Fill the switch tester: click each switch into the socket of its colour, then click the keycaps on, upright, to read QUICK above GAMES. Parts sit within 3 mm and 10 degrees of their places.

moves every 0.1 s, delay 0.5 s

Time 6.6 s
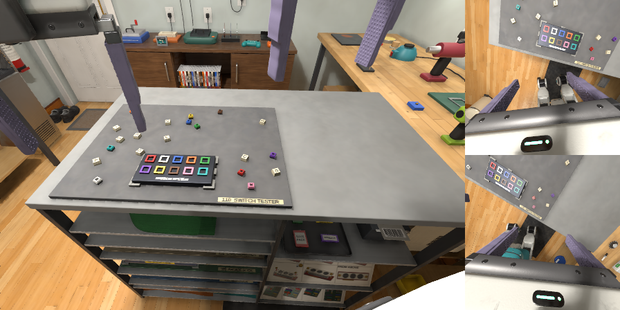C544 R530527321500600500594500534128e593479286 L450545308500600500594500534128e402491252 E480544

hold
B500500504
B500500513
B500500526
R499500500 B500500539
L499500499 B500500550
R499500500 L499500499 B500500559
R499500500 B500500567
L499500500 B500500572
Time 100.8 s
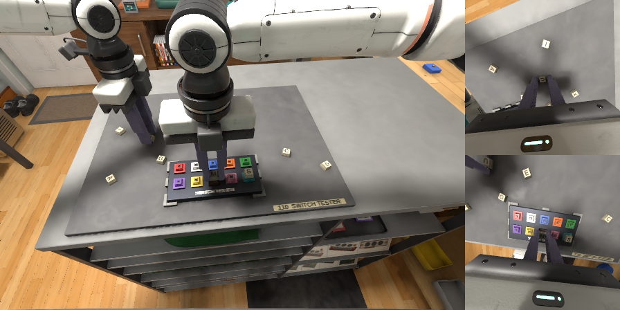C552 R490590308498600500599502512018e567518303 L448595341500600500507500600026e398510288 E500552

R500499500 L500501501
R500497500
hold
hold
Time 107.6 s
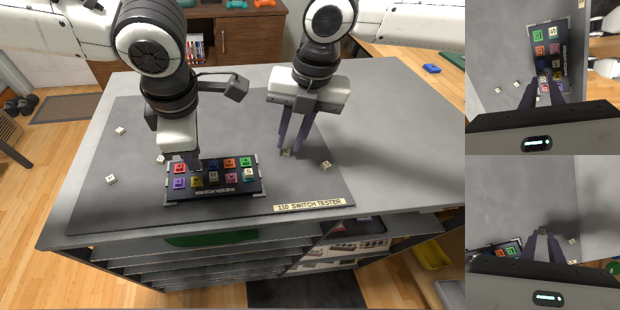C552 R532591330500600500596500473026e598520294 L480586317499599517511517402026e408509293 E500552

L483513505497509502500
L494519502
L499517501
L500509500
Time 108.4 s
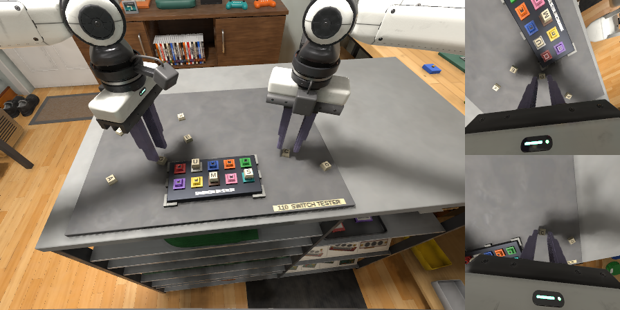C552 R532592330500600500596500473026e598520294 L458591324500600500475500403026e393516287 E500552

L500507501
L500514501500501500500
L500515501
L500511500500500500493
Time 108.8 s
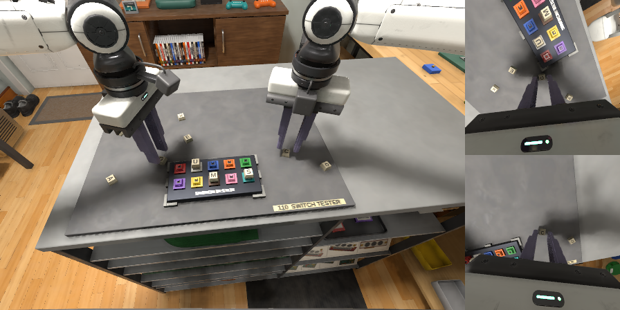C552 R532592330500600500596500473026e598520294 L458592324500600500475500403026e393517287 E500552

L500506500
L500503500500500500474
hold
hold
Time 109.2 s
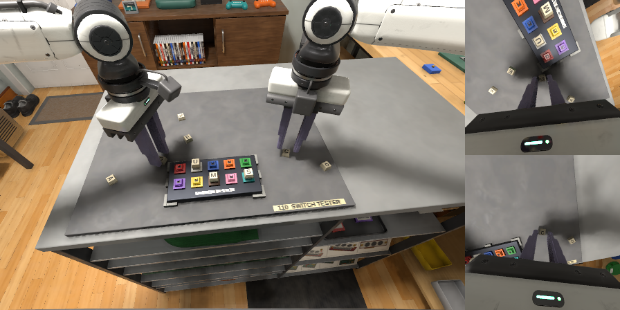C552 R532592330500600500596500473026e598520294 L458596324500600500474500404026e393519287 E500552

hold
L500497500
L500483500
L502468498500499500500e501482496
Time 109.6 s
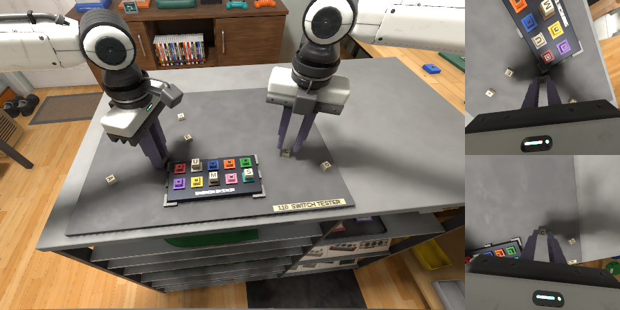C552 R532592330500600500596500473026e598520294 L458598324500600500474500403017e394520288 E500552

L509467489500493500500e503481497
L517475477500487500500e506484499
L524485468500481500500
L528493463499478500500
L523498469499482500500
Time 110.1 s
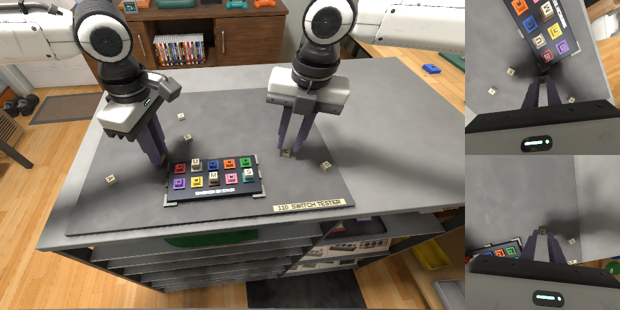C552 R532592330500600500596500473026e598520294 L459593324500600500474500403017e393519287 E500552

L515501480499488500500
L508508491499494499500
L502514497
L500511500
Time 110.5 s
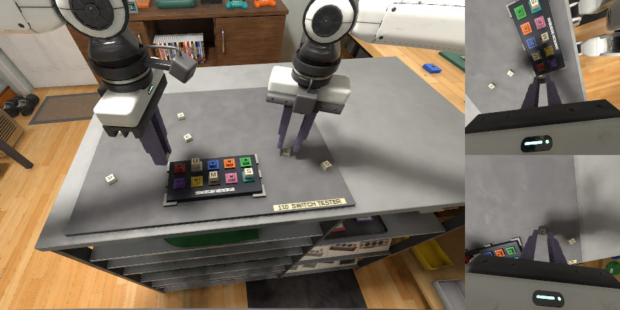C552 R532591330500600500596500473026e598520294 L467583313500600501496501400017e396511287 E500552

L500504501
R500500500
hold
hold
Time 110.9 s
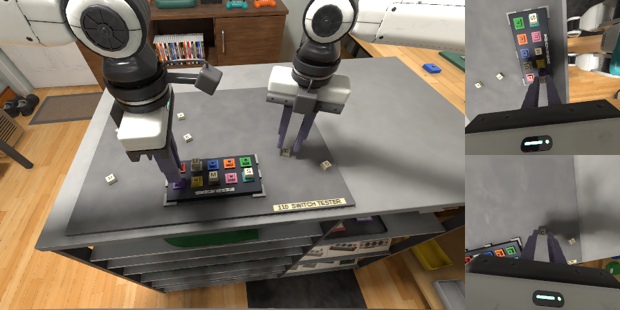C552 R532591330500600500596500473026e598520294 L472585306500600500512500401017e400509289 E500552

L500500500503500500500
L500500500506500500500
L499502500505500500500
L499505500e500498499
L500507500
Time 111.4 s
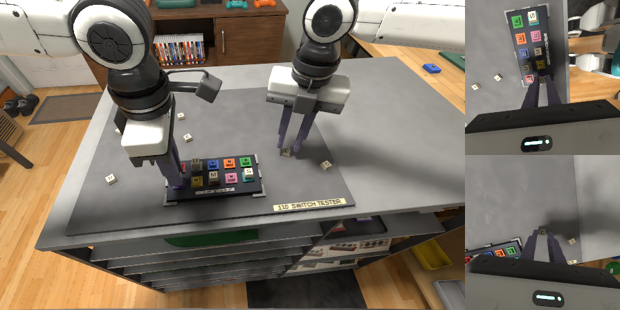C552 R532591330500600500596500473026e598520294 L472587306500600500511500401017e399511289 E500552

L500507500
L500509500
L500511500
L500512500
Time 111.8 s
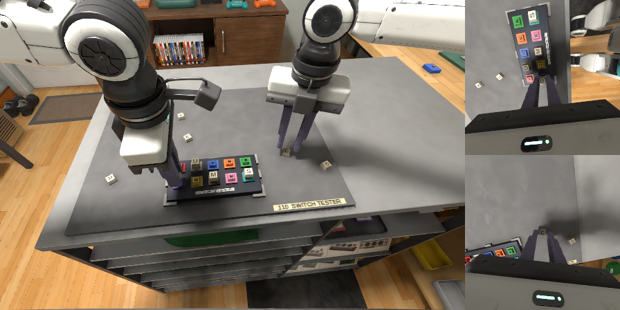C552 R532591330500600500596500473026e598520294 L472588306500600506511506401017e399510289 E500552

hold
L500506500
L499501500
L500499500
